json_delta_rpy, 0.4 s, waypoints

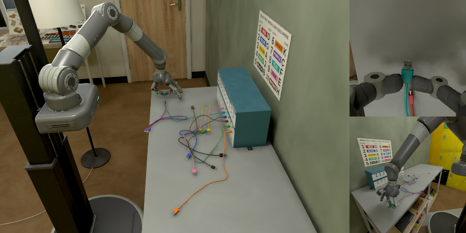R 457 529 39, 5 17 -98, 99 -15 2, 10, tips 0 -18 158, 30 102 173, 0 15 160, -30 101 173. Base. Camera 509 -1015 893, 0 83 -55, 100 -4 -5

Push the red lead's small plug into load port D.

{"arm": {"position": {"x": -33.7, "y": -2.7, "z": -8.1}, "rotation": {"roll": -0.3, "pitch": 0.4, "yaw": 17.2}, "grip": 0.00, "thumb": {"thumb_x": 0.0, "thumb_y": 6.9, "thumb_z": -3.1}, "index": {"index_x": 0.0, "index_y": -6.0, "index_z": 3.0}, "middle": {"middle_x": 0.0, "middle_y": -10.0, "middle_z": -5.0}, "ring": {"ring_x": 0.0, "ring_y": -5.0, "ring_z": 3.0}}, "base": {"forward": -0.1, "left": 0.0, "turn_left": 0.0}}
